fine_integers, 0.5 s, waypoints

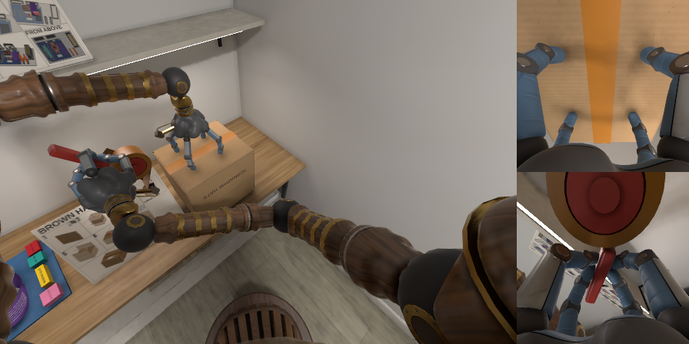R 564 377 480, 84 54 1, -54 84 -7, 20, tips 0 -19 175, 17 11 174, -1 21 176, -20 -9 175. L 724 124 326, 0 0 -100, 23 97 0, 156, tips 0 88 179, 88 0 179, 1 -88 178, -88 0 179. Base. Camera 112 -10 907, 61 -12 -78, -18 -98 0
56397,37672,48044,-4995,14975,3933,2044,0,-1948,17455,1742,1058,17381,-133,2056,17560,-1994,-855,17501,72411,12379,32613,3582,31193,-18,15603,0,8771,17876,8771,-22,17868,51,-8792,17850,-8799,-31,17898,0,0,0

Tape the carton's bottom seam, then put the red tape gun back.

56025,38277,51780,-4743,15045,4304,522,-100,151,16055,42,-1741,16182,-1034,-1047,15259,700,1701,15626,72395,12360,32308,3607,31187,-30,15561,0,8779,17873,8786,30,17880,51,-8796,17843,-8897,-19,17799,-6,6,5
